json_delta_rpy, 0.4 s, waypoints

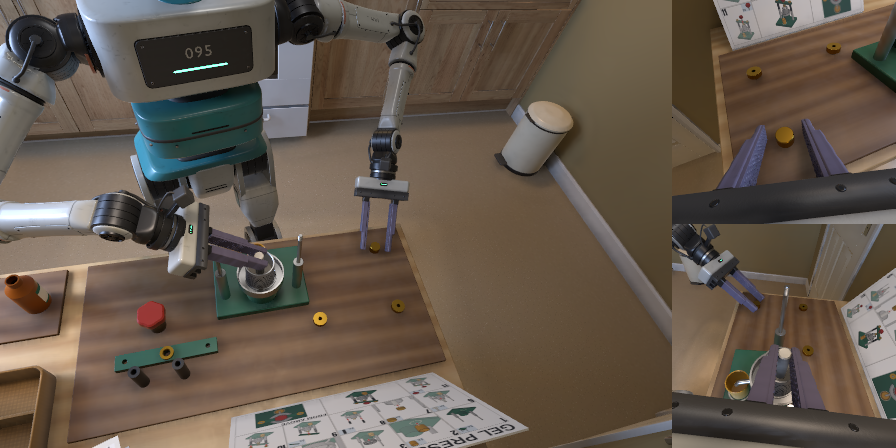R 454 -7 174, 25 77 -59, 95 -31 0, 17. L 446 295 28, 70 -37 -61, -47 -88 0, 51. Base. Camera 840 -124 860, -48 35 -81, 44 89 12

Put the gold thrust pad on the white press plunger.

{"right": {"position": {"x": -1.2, "y": 0.7, "z": -1.0}, "rotation": {"roll": -0.1, "pitch": 0.1, "yaw": -0.2}, "grip": 0.10}, "left": {"position": {"x": -0.9, "y": -0.4, "z": 0.0}, "rotation": {"roll": 0.0, "pitch": 0.1, "yaw": 0.0}, "grip": 0.17}, "base": {"forward": -0.1, "left": 0.0, "turn_left": 0.0}}
